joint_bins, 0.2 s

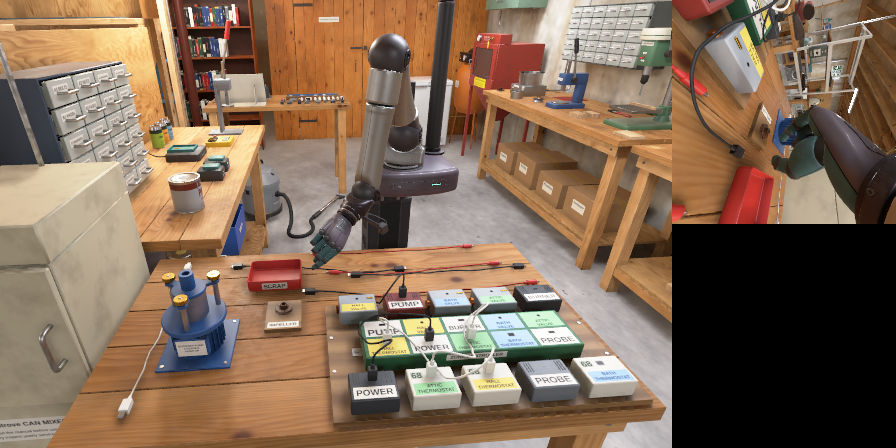R joints 30 45 -8 128 13 -51 -45, 392 -332 104, -5 -67 -74, 96 -23 14, 14, tips 15 26 125, 15 67 126, 7 43 74, -10 41 66, -22 39 60. Torso joints 774. Base. Camera 1284 -422 670, -88 14 -45, 16 99 -1

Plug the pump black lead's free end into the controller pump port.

124 142 121 122 124 124 115 37 128 128 128 128 128 128 128 128 128 128 128 128 128 128 128 128 128 128 128
